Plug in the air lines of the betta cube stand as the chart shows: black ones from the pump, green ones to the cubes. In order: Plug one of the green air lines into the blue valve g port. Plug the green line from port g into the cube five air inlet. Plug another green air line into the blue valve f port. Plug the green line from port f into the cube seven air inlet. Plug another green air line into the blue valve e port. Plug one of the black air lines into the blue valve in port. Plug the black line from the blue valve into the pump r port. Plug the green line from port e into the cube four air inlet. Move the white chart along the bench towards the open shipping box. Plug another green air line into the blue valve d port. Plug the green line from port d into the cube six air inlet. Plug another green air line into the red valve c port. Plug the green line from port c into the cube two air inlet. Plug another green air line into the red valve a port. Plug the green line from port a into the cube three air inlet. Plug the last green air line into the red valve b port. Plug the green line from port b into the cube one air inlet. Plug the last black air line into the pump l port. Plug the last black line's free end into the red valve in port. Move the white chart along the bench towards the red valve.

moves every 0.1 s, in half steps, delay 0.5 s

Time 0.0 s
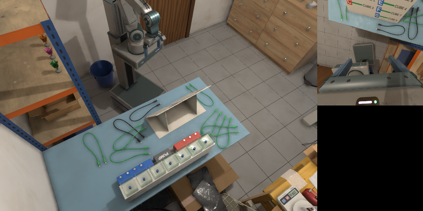C558 R493722494500600500436500423110e439656563

hold
B500500497
B501500491
B502500480
B503500469
B504500459
R498500500 B505500452
B506500444
B506500437
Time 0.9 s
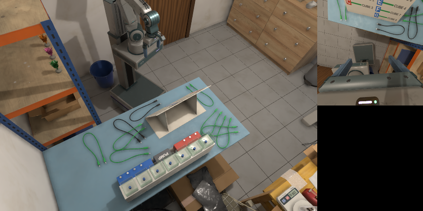C558 R491722493500600500434500425110e439656563

B507500430
R498500500 B507499425
B508499421
B508499418
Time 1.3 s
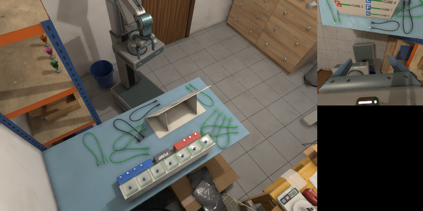C558 R479722487500600500425500434110e437656563

B509499416
B509499415
B508499416
B508499418
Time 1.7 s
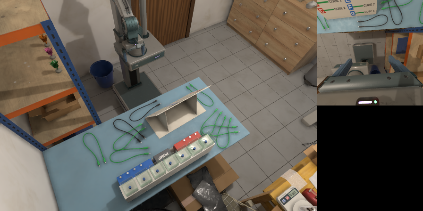C558 R459722480500600500413500452110e435656564

B508499422
B508499426
B507499431
B506499437
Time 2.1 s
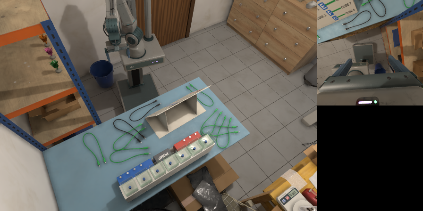C558 R435723478500600501403500474110e432656565

B505499445
B504500454
B504500462
B503500471
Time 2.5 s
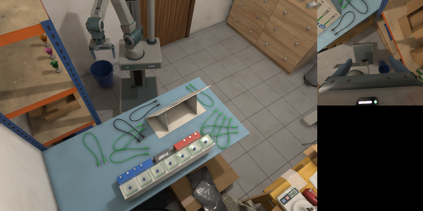C558 R417722480500600500400500494110e430656566

R501500499 B502500480
B501500491
B502500502
R501500499 B508500516
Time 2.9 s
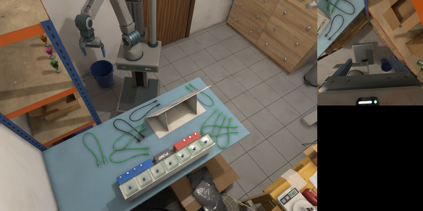C558 R401722486500600500401500510110e429656568

B515500532
B522501548
R503500497 B528501560
B533502568
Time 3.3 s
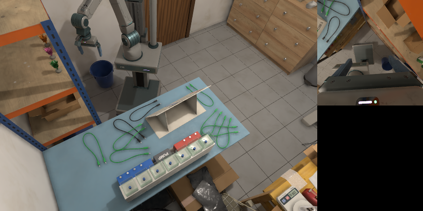C558 R398722487500600500401500514110e428656568

B536502574
B537503579
B538503579
B537503576
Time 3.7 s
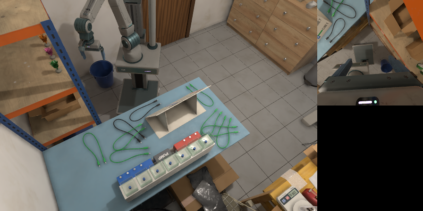C558 R408722472500600500400500502110e429656557

B534503569
R500500500 B529502561
B524502549
B518501535
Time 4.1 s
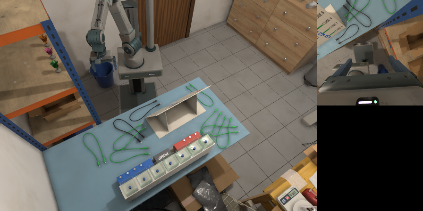C558 R431722449500600500402500480110e432656537

B511501521
B505501509
R497498503 B506501514
B511501530
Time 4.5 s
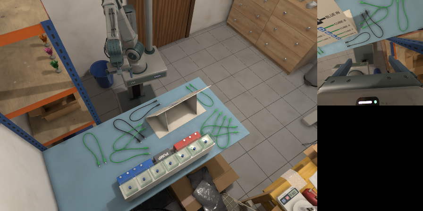C558 R453722434500600501407500463110e439655521

B516501544
R503502497 B516501543
B511501530
hold
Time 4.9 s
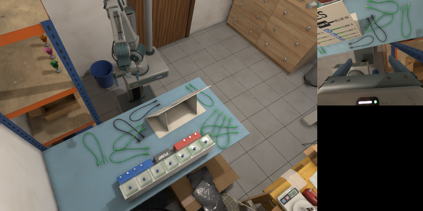C558 R459722432500600500409500458110e441656516

R496498503
hold
hold
hold
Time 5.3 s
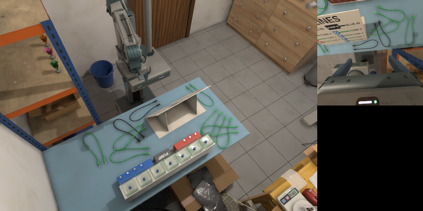C558 R474723426500600501415500448110e446656509

hold
E501500
E514504
E541511
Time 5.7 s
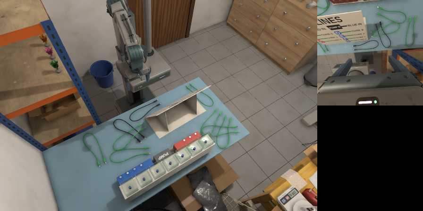C558 R474722427500600500415500448110e446656509

E574520
E600526
E608528
E596525
E566517
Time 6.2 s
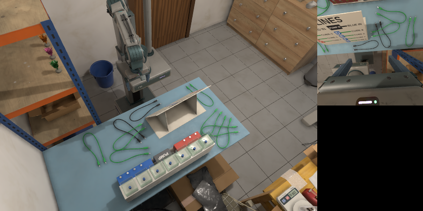C558 R474722427500600500415500448110e446656509

hold
hold
hold
hold
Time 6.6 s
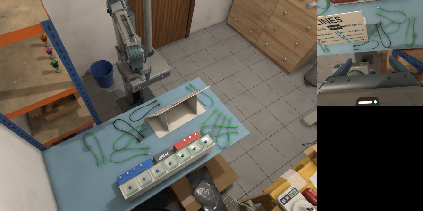C558 R474722427500600500415500448110e446656509

hold
hold
hold
hold
